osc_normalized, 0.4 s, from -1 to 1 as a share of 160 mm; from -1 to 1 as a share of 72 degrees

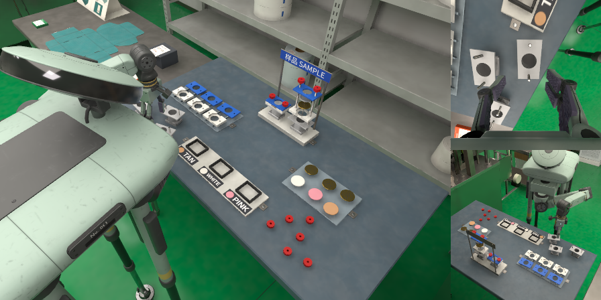R 471 216 112, 0 0 -100, -98 -19 0, 75. Base. Camera -110 -538 899, 55 40 -73, 59 -81 0

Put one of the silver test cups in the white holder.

[0.000, -0.011, -0.003, 0.000, 0.000, 0.000, -0.26, 0.000, 0.000, 0.000]
